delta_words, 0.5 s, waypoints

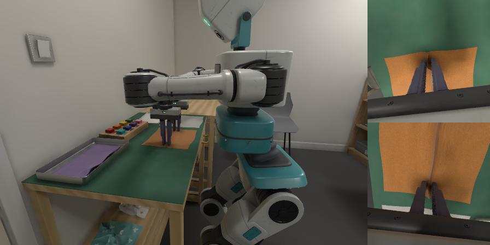R -42 344 950, 0 100 0, -98 0 21, 14. L -82 344 765, 0 100 0, -98 0 20, 14. Base. Camera 357, 0 31 95, 100 1 0

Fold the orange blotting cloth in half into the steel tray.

R down 3 tipaway 0 close 5 L down 4 tipaway 0 close 5 B500500500
